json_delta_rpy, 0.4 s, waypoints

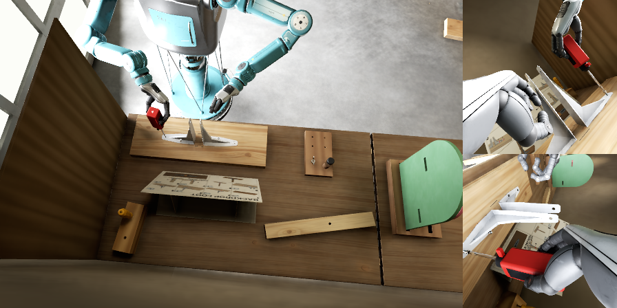R 595 89 223, 69 -5 -72, 10 99 3, 36, tips 14 20 124, 20 70 125, 4 71 125. L 481 282 147, 65 -30 -70, -68 18 -71, 5, tips 18 -33 106, 18 -62 107, 6 -44 74. Base. Camera 1030 502 1294, -32 -8 -94, -26 97 1

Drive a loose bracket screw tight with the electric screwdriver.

{"right": {"position": {"x": 0.9, "y": -0.6, "z": -5.5}, "rotation": {"roll": -1.0, "pitch": -0.2, "yaw": -0.1}, "grip": 0.21, "thumb": {"thumb_x": 4.7, "thumb_y": 33.9, "thumb_z": -10.9}, "index": {"index_x": 0.3, "index_y": -21.4, "index_z": -6.8}, "middle": {"middle_x": 0.4, "middle_y": -11.2, "middle_z": -4.0}}, "left": {"position": {"x": 0.6, "y": 0.0, "z": -0.2}, "grip": 0.06, "thumb": {"thumb_x": 0.0, "thumb_y": 0.1, "thumb_z": 0.0}, "index": {"index_x": 0.1, "index_y": 0.4, "index_z": 0.6}, "middle": {"middle_x": -0.4, "middle_y": -0.3, "middle_z": -0.3}}, "base": {"forward": 0.2, "left": 1.1, "turn_left": 0.0}}
